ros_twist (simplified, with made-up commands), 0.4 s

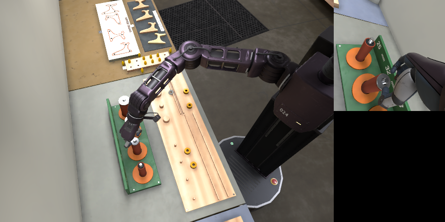R 590 -373 137, -9 -2 -100, 97 22 -9, 22, tips 13 15 90, 14 62 91, 5 37 62, -8 34 55, -18 33 49. Base. Camera 761 17 1028, -35 -39 -85, -75 66 1

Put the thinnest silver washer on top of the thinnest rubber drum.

twist: {linear: {x: -0.139, y: -0.066, z: 0.004}, angular: {x: 0.01, y: 0.15, z: -0.25}}
gripper: {position: 0.016}
thumb: {thumb_x: 0.000, thumb_y: 0.003, thumb_z: -0.001}
index: {index_x: 0.000, index_y: -0.005, index_z: -0.001}
middle: {middle_x: 0.000, middle_y: 0.000, middle_z: 0.000}
ring: {ring_x: 0.000, ring_y: 0.000, ring_z: 0.000}
little: {little_x: -0.001, little_y: -0.002, little_z: -0.001}
cmd_vel: {linear: {x: 0.000, y: 0.000}, angular: {z: 0.000}}
